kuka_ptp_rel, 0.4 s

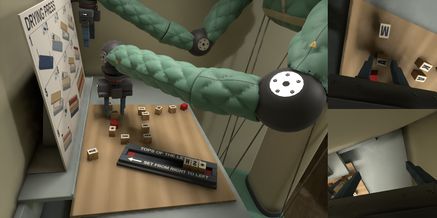R joints 31 -10 -1 85 -10 -116 2, 852 -122 214, 0 0 -100, 0 -100 0, 110. L joints 38 33 -63 92 48 -85 -26, 725 149 41, 0 0 -100, -97 -24 0, 41. Torso joints 945. Camera 663 857 487, -13 -85 -51, -99 9 11

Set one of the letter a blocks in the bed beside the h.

L: PTP_REL {A1 0.06, A2 -0.02, A3 0.03, A4 -0.08, A5 0.05, A6 -0.03, A7 -0.07}
L: GRIP(0.8)
